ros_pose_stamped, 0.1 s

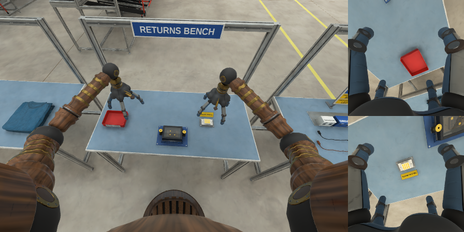R 677 -263 268, 1 3 -100, 92 38 2, 195, tips 0 -110 179, 109 0 179, 0 109 179, -109 0 179. L 726 327 260, 0 -1 -100, -98 -18 0, 195, tips 0 110 179, 110 0 179, 0 -110 179, -110 0 179. Base. Camera 112 3 1024, 56 0 -83, -1 -100 0
right_pose: {position: {x: 0.6772, y: -0.2631, z: 0.2679}, orientation: {x: -0.556, y: -0.831, z: -0.016, w: 0.004}}
right_gripper: {position: 0.1954}
right_thumb: {thumb_x: 0.0000, thumb_y: -0.1096, thumb_z: 0.1789}
right_index: {index_x: 0.1094, index_y: 0.0000, index_z: 0.1790}
right_middle: {middle_x: 0.0000, middle_y: 0.1094, middle_z: 0.1790}
right_ring: {ring_x: -0.1094, ring_y: 0.0000, ring_z: 0.1790}
left_pose: {position: {x: 0.7263, y: 0.3270, z: 0.2595}, orientation: {x: 0.767, y: -0.641, z: 0.005, w: 0.004}}
left_gripper: {position: 0.1954}
left_thumb: {thumb_x: 0.0000, thumb_y: 0.1098, thumb_z: 0.1788}
left_index: {index_x: 0.1098, index_y: 0.0000, index_z: 0.1788}
left_middle: {middle_x: 0.0000, middle_y: -0.1098, middle_z: 0.1788}
left_ring: {ring_x: -0.1097, ring_y: 0.0000, ring_z: 0.1788}
base: {forward: 0.0000, left: 0.0000, turn_left: 0.000}

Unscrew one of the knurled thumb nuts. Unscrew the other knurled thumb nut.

right_pose: {position: {x: 0.6763, y: -0.2640, z: 0.2680}, orientation: {x: -0.556, y: -0.831, z: -0.016, w: 0.004}}
left_pose: {position: {x: 0.7259, y: 0.3266, z: 0.2598}, orientation: {x: 0.767, y: -0.641, z: 0.006, w: 0.003}}
base: {forward: 0.0163, left: 0.0301, turn_left: -0.051}
